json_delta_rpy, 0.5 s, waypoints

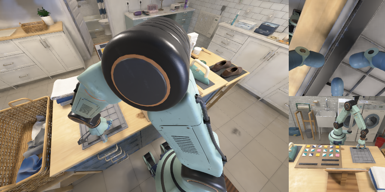R 303 297 23, 0 1 -100, 100 -1 0, 37, tips 0 -27 133, 23 14 132, -22 14 132. Base. Camera 41 175 601, 53 -29 -79, -48 -88 0

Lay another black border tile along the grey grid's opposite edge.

{"arm": {"position": {"x": 51.3, "y": -73.2, "z": 50.0}, "rotation": {"roll": -0.5, "pitch": -0.2, "yaw": 0.7}, "thumb": {"thumb_x": 0.0, "thumb_y": -0.7, "thumb_z": -0.4}, "index": {"index_x": -0.1, "index_y": 0.0, "index_z": -0.1}, "middle": {"middle_x": -0.3, "middle_y": 0.1, "middle_z": 0.1}}, "base": {"forward": -0.8, "left": 0.0, "turn_left": 0.0}}
